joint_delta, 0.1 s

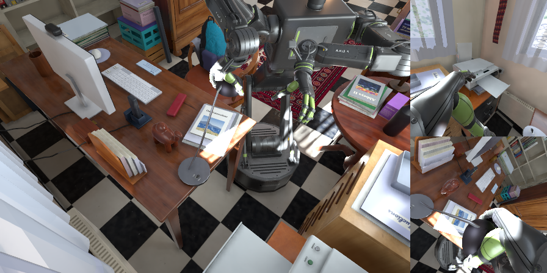R joints -15 137 14 100 133 -104 145, 338 -380 374, -2 34 -94, -68 -70 -23, 78, tips 15 -9 124, 22 87 125, 4 81 125, -13 88 122, -28 81 109. L joints 100 -4 -92 113 35 -94 148, 414 -189 336, 37 -61 -70, -92 -33 -20, 96, tips 15 25 116, 21 -118 116, 4 -119 118, -13 -120 114, -28 -116 93. Torso joints 422. Camera 969 -510 935, -61 5 -79, 8 100 0

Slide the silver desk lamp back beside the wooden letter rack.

R499498498501491496489485t501539503i499481499m501490498r501495500 L500500500499500500500500t499500500l500500500
